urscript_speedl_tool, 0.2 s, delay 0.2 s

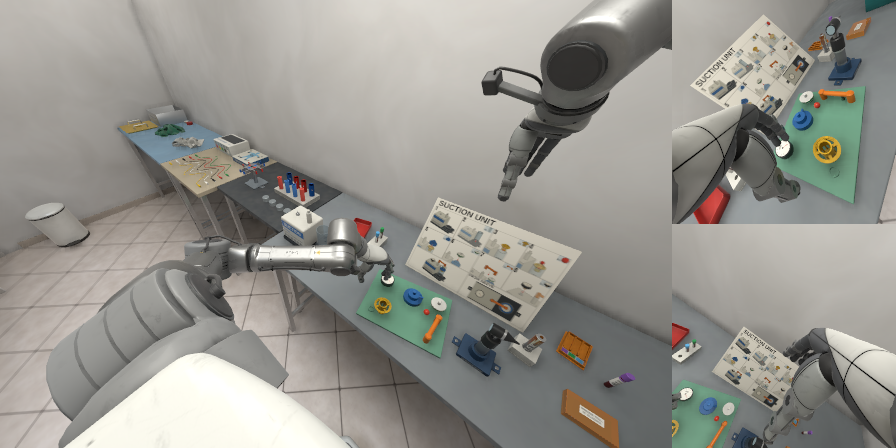R 324 211 378, 0 100 0, 65 0 76, 104, tips 9 -10 133, 25 112 135, 7 113 135, -11 113 131. L 123 610 444, -1 100 0, -96 -1 -28, 63, tips 12 -11 134, 26 -90 135, 7 -91 136, -11 -43 71. Base. Camera 741, 0 65 76, 100 0 0

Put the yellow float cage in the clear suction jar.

speedl(in_tool([0.000, 0.000, 0.000, 0.00, 0.00, 0.00]), a=5) # right
rq_move(0) # right
set_thumb([0.000, 0.000, 0.000]) # right
set_index([0.000, 0.000, 0.000]) # right
set_middle([0.000, 0.000, 0.000]) # right
set_ring([0.000, 0.000, 0.000]) # right
speedl(in_tool([0.063, -0.025, 0.101, -0.03, 0.00, 0.13]), a=5) # left
rq_move(100) # left
set_thumb([0.000, 0.000, 0.000]) # left
set_index([0.000, 0.000, 0.000]) # left
set_middle([0.000, 0.000, 0.000]) # left
set_ring([0.000, 0.000, 0.000]) # left
set_base([0.000, 0.000, 0.00])
